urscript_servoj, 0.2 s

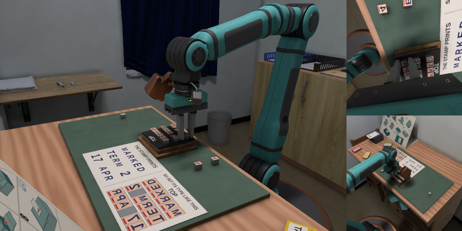R joints 12 -19 120 0 79 102, 451 -81 54, 0 0 -100, 91 -41 0, 21. Camera 1077 360 404, -74 -57 -36, -61 79 0
servoj([0.2047, -0.3297, 2.0909, -0.0009, 1.3808, 1.7880])
rq_move(205)

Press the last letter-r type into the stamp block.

servoj([0.2064, -0.3317, 2.0685, -0.0008, 1.4046, 1.7860])
rq_move(185)
